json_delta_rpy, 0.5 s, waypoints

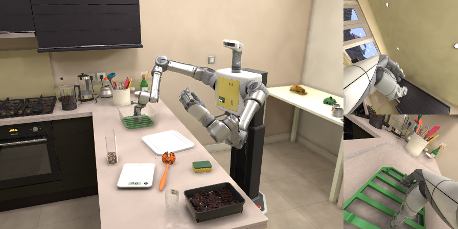R 599 -474 32, 8 -2 -100, -22 -98 0, 103, tips 9 -8 133, 25 111 135, 7 110 135, -11 111 132. L 708 355 442, -24 -87 44, -88 0 -48, 24, tips 15 -30 134, 25 -70 135, 7 -70 135, -11 -71 131. Base. Camera 1456 1376 791, -50 -80 -34, -84 54 -2

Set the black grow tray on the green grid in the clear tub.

{"right": {"position": {"x": -1.0, "y": 0.2, "z": 115.5}, "rotation": {"roll": 0.1, "pitch": 0.0, "yaw": 0.5}, "thumb": {"thumb_x": 0.2, "thumb_y": -0.7, "thumb_z": 0.4}, "index": {"index_x": -0.1, "index_y": -0.1, "index_z": 0.0}, "middle": {"middle_x": 0.4, "middle_y": 0.3, "middle_z": 0.0}, "ring": {"ring_x": 0.1, "ring_y": 0.2, "ring_z": 0.0}}, "left": {"position": {"x": -0.2, "y": 0.2, "z": 0.1}, "thumb": {"thumb_x": -0.1, "thumb_y": -0.2, "thumb_z": 0.0}, "index": {"index_x": 0.1, "index_y": -0.7, "index_z": 0.3}, "middle": {"middle_x": 0.0, "middle_y": -0.1, "middle_z": 0.0}, "ring": {"ring_x": 0.0, "ring_y": -0.1, "ring_z": 0.0}}, "base": {"forward": 0.1, "left": 0.0, "turn_left": 0.0}}
